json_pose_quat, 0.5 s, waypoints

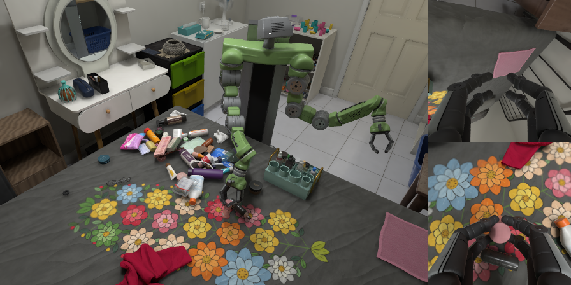R 765 -137 132, 44 -22 -87, -46 -89 -1, 2, tips 19 -8 144, 18 11 143, -18 17 146, -18 -15 146. L 402 634 254, 70 12 -71, 25 88 40, 24, tips 18 20 147, 18 -20 147, -18 -20 147, -18 20 147. Base. Camera 1621 -142 1163, -78 -7 -62, -11 99 3
{"right": {"position": [0.765, -0.137, 0.132], "rotation": [0.057, 0.938, -0.231, 0.251], "gripper": 0.002, "thumb": [0.019, -0.008, 0.144], "index": [0.018, 0.011, 0.143], "middle": [-0.018, 0.017, 0.146], "ring": [-0.018, -0.015, 0.146]}, "left": {"position": [0.402, 0.634, 0.254], "rotation": [0.354, 0.194, 0.904, 0.145], "gripper": 0.024, "thumb": [0.018, 0.020, 0.147], "index": [0.018, -0.020, 0.147], "middle": [-0.018, -0.020, 0.147], "ring": [-0.018, 0.020, 0.147]}, "base": [0.000, 0.000, 0.000]}

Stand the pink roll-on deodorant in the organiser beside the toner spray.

{"right": {"position": [0.697, -0.040, 0.169], "rotation": [0.028, 0.964, -0.099, 0.247], "gripper": 0.000, "thumb": [0.018, 0.001, 0.140], "index": [0.018, -0.003, 0.137], "middle": [-0.018, -0.007, 0.136], "ring": [-0.018, 0.007, 0.135]}, "left": {"rotation": [0.356, 0.193, 0.903, 0.144], "middle": [-0.018, -0.019, 0.147]}}
